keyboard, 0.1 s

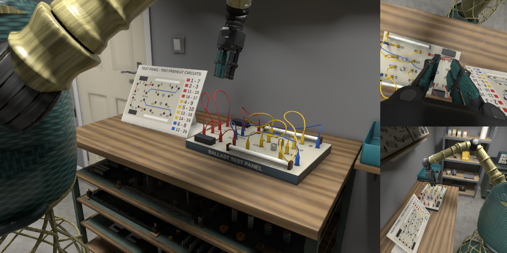R 118 154 1022, -21 95 -23, -73 0 69, 26. Base. Camera 441, -1 33 95, 100 2 0

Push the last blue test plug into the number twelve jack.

esc
